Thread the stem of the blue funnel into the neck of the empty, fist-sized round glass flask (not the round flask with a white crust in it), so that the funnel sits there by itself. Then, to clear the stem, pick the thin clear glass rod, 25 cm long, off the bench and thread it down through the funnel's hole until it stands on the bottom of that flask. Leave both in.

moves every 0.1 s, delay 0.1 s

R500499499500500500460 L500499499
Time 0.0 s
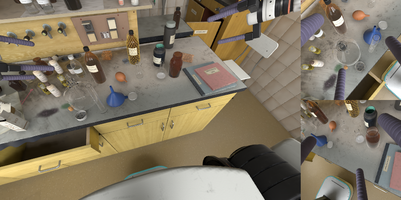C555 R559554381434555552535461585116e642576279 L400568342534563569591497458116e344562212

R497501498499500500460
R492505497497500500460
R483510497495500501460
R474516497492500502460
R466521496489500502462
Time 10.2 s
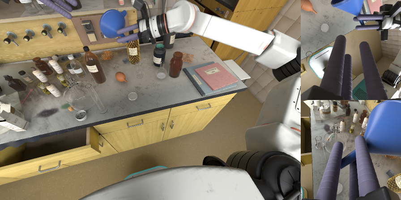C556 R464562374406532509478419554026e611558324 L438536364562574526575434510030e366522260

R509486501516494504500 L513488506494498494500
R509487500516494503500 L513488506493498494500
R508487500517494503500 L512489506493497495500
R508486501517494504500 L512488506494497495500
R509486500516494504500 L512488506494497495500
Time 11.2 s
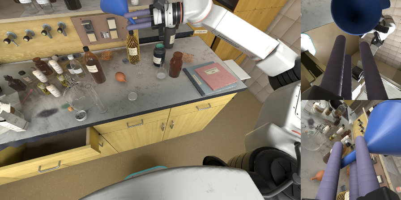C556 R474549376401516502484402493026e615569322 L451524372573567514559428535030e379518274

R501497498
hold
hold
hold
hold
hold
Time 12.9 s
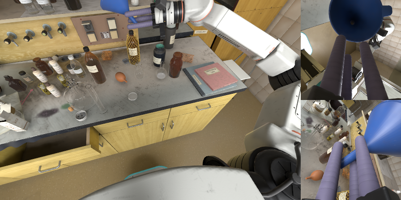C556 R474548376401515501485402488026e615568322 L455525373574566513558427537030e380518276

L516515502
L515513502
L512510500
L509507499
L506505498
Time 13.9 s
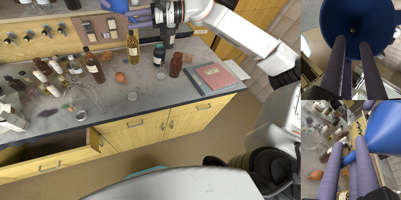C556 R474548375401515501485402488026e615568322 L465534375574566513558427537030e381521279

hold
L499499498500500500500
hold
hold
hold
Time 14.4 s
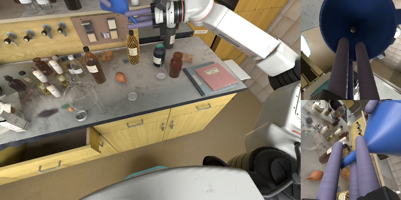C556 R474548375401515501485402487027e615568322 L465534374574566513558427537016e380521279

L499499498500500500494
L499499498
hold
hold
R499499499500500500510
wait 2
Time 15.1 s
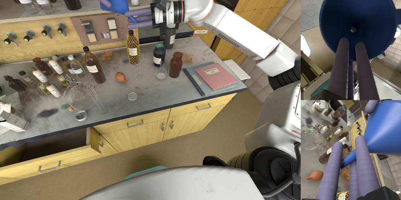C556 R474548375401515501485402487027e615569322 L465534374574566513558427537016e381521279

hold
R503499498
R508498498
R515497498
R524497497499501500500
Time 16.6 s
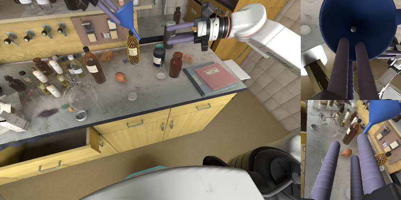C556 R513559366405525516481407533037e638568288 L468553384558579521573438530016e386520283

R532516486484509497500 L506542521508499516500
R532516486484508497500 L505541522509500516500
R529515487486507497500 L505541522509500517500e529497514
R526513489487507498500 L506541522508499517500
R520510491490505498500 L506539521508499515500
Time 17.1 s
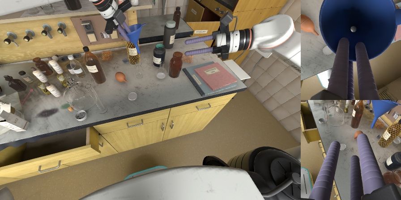C556 R531568360409535523486422561037e644568268 L472576397531589533589460522016e398519291

R513506493493503498500 L504537519507500513500
R506503496496502499500 L502533514506500510500
R501501498 L501527508504499507500
L501519503503499504500
L500510501
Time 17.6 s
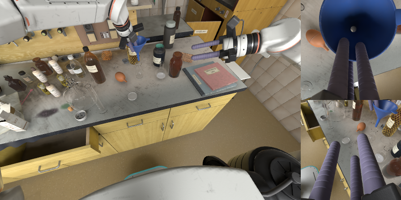C556 R536571357411538524488428569037e644568261 L474596406513589543595477519016e411521297

L500505498
L499501498
hold
hold
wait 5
L498501498500500501500
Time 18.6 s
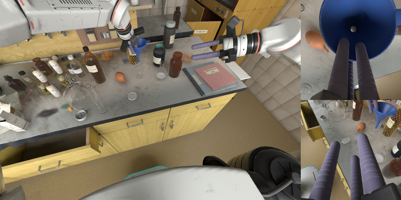C556 R536571358411538524488428569037e644568261 L474597406513589543595477519016e411521298

L498505498501500502500
L499510498501500502500
L499514498501500502500
L498518498
L498520498501500501500
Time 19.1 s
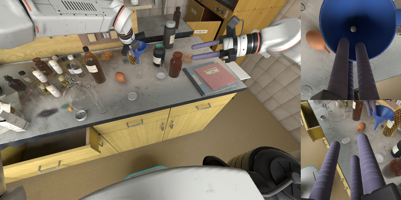C556 R536571358411538524488428569037e644568261 L474603406510589544596480519016e412522299

L499521498e504507506
L499520499e504507505
L500516499
L500513498
L499509498
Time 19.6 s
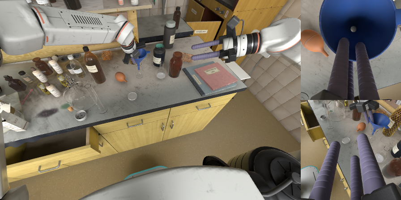C556 R536571358411538524488428569037e644568261 L474615406509589545596481519016e413525301

L499506498
L499502498
L499500499
L499499499
hold
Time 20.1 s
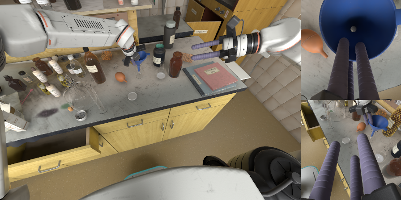C556 R536571358411538524488428569037e644568261 L474617406509589545596481519016e413526302

hold
L499499498500500500512
hold
hold
hold
hold
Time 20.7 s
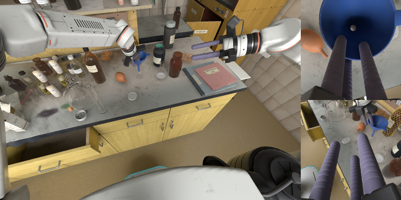C556 R536571358411538524488428569037e644568261 L474617406509589545596481519028e413526302

hold
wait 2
L499497498500500500484
L499494497
L499489495
R500499498500500500482 L498483492
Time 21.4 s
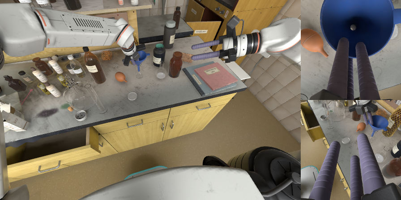C556 R536571358411538524488428569037e644568261 L473615405509589545596481519016e413526301

R501502500498501499500 L494475488502500499495
R501507502496502499500 L490470486503500499500
R502515505493504499500 L482469486505500499495
R505522509490506498500 L474470487508500499500
R507527512488507498500e499495508 L466472489512500498500e471482470
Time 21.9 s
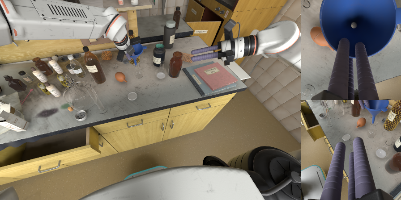C556 R538576360413542525490435575019e644568262 L467601399510586551596478518015e406517293

R507531513486508497500 L460474491514500498500e469484467
R508533514485509497500 L458474491515500497500e468488466
R508532514485509497500 L458474491515499497500e469492465
R509532514485509497500 L458474491515499498500e469497465
R509533514485509497500 L459474491515500498500e468502466
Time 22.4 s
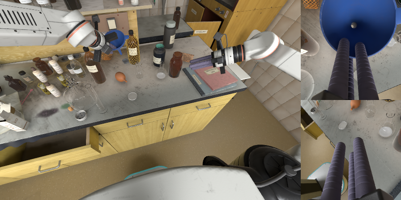C555 R542594368418552524500458591019e644566267 L446587395514568572595470511015e388509274

R509533514485509497500 L463477491513500498500
R508532513485508497500 L469481492511500498500
R508532513485508497500 L477486495508500498500
R509532514485509497500 L485491496505500499500
R509532514485509497500 L494495498
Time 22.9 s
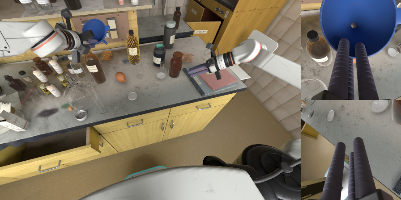C555 R548613377425563520515487598019e643568276 L429577392516551584593464504015e372513258

R509533513485509497500 L499497498501499500500
R509533513486509497500
R508531512486508497500
R508530512485508497500
R508531512485509497500
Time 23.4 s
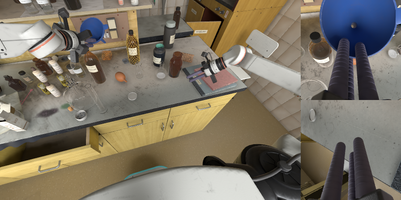C556 R553631384430571512530514594019e639572287 L428576391515550585593464504015e369514256

R507528511487508497500
R506523509490506498500 L499499499
R504516506493505498500
R502510503495503498500 L499499498
hold
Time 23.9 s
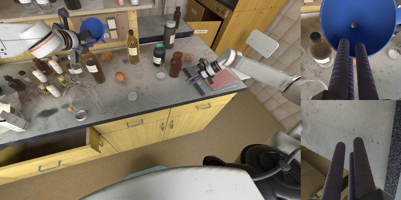C556 R556645390434575505542532585019e634576296 L428576391515550585593464504015e370514256

hold
R499498499
hold
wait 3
R499498499 L499500499
hold
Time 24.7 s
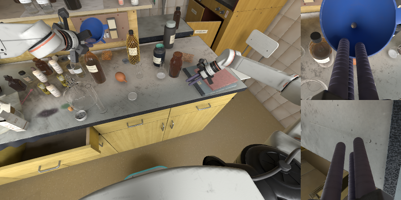C556 R557645390435576504543533584019e634577298 L428576391515550585593464504015e370514256

hold
hold
L504500500498500500500
L510502502496500501500
R500499499 L519505505492500502500e523487519
L527507508489500502500e528489526
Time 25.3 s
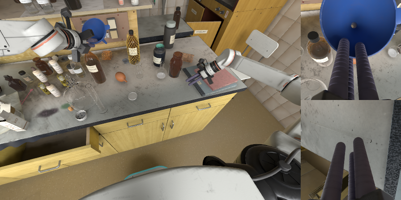C556 R557645391435576504543532584019e634577298 L431577392515553583594465505015e373512258

L534510510486500502500e530494534
L538511510484500502500
L540511510484501503500
L540511510484501503500
L540510510483500502500
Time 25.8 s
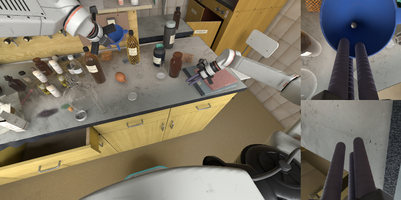C556 R556646390435576504543532584019e634577298 L452584399512576563595474514015e394510280

L539510510484500502500
L534512508486501502500
L528514506489501502500
L519517504493500501500
L511520502496500500500
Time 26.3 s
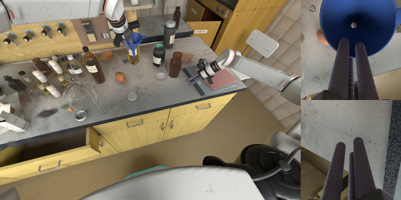C556 R556646390435576504543533584019e633577297 L470590403509591541596482519015e411517294

L504522500498500500500
L500523499
L499522498
L499522498
L499521499
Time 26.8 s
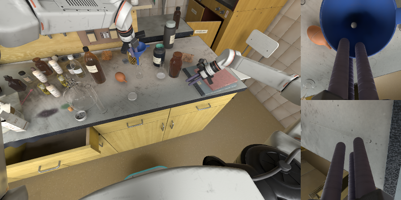C556 R556645390435576504543532584019e634577297 L473603404508593537596483521015e415523300

L499519499e504509506
L499516498
L499513498
L499509498
L499505498
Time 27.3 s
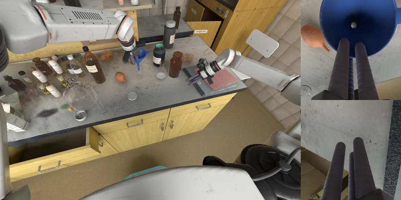C556 R556645390435576504543533584019e633577297 L473613404508593537596483521015e415526302

L499502499500500500500
L499501499
hold
hold
hold
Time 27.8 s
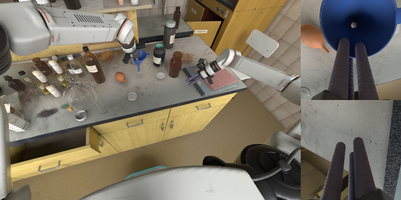C556 R556645390435576504543532584019e633577297 L473616404508593537596483521015e415527302

L499499498500500500513
hold
hold
hold
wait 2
L499497498
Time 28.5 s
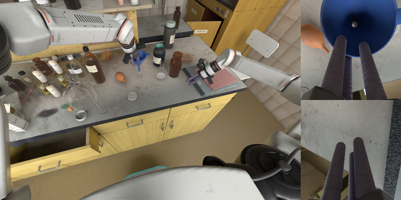C556 R556645390435576504543532584019e633577297 L473616404508593537596483521028e415527302

L499494498
L499488496
R499499499 L498482493
R497501499 L495475490501500500500
R495504499 L490470487502500499500
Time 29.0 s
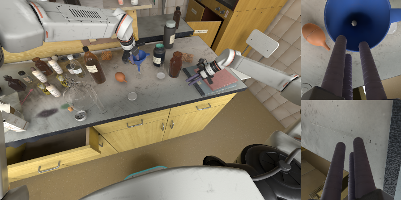C556 R556646390435576504543533584019e633577298 L472608402508592537596483520028e413523299

R492507499 L483469487504500498500
R490509499 L475471488507500498500
R489510500e495509508 L467474489509500497500e468485473
R489510500 L461476489511501496500
R492509499 L459477489512501496500
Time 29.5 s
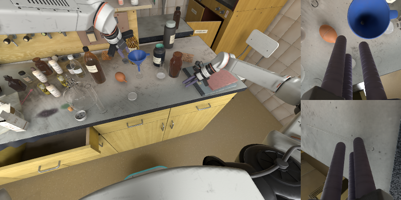C556 R551651391435576504543533584019e632579300 L460594397512586549596477518028e400515288

R495505498 L458477489512500497500
R497503495 L458476490512500497500
R499502492500501500500 L460477490512500496500
R500500489500502500500 L464480490511500496500
R501500485500502500500 L468483492510500497500
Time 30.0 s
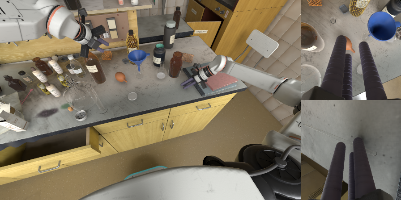C556 R550653389435576505544532584018e632580300 L437582392518571568594466510028e378513268

R501500482500502500500 L478487494507501499500
R501500480499502500500 L486491496504500499500e492503490
R500500479499503500500 L493496498
R499500478500503500500 L498498499501500500500
R498500477500503500500
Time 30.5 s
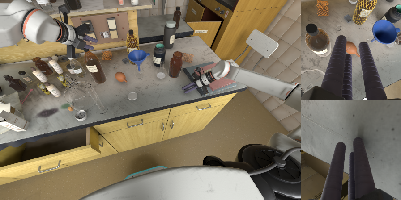C556 R551653380435575508548532581018e637577292 L429577390520564574593463507028e370516258

R496500477499502500500
R496500479499502500500
R496500483500502500500
R497500488
R497500491499501500500
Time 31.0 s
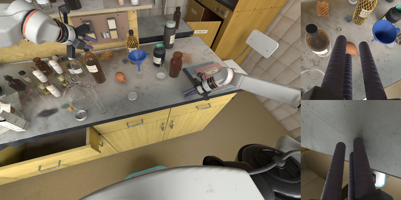C555 R549653370435575512552532579018e640573284 L429577391520564574593463506028e369516258

hold
hold
L499499498
hold
hold
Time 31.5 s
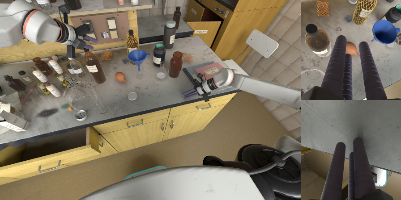C556 R549653369436576512553533578018e640573283 L429577391520564574593463506028e369516258

hold
hold
R498500496
R497500493500501500500
R495500489500502500500
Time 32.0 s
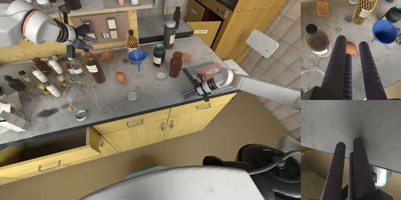C556 R549653368436576512553533578018e640573283 L429577390520564574593463506028e369516258

R493500485500502500500
R491500482500503500500
R490500480500504501500
R489500480499504501500
R490500481499503500500
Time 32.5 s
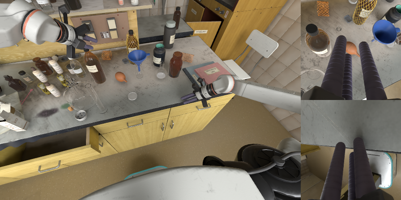C555 R546653360436575517558532575019e642570277 L429577390520564574593463506028e369516258

R490500483500503500500
R490500484499503500500
R490499486499502500500
R491499488500502500500
R492499489500503500500
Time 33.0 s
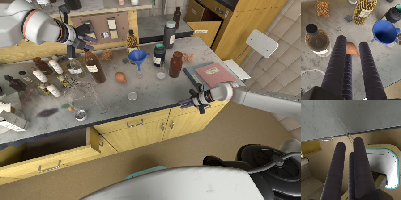C555 R541654352437575520562532571019e643568273 L429577391520564574593463506028e370516259

R493499491
R495499493500501500500
R497499495500501500500
hold
R499499499
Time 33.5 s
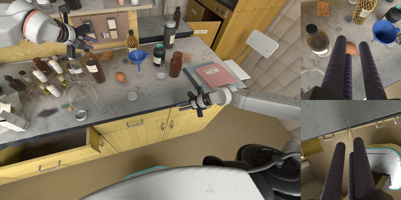C555 R538654349438575522564533569019e643568272 L429577391520564574593463506028e370516259

hold
hold
R499499499500500500507
R498499498
R498499498499501501500
R499500499498502502500
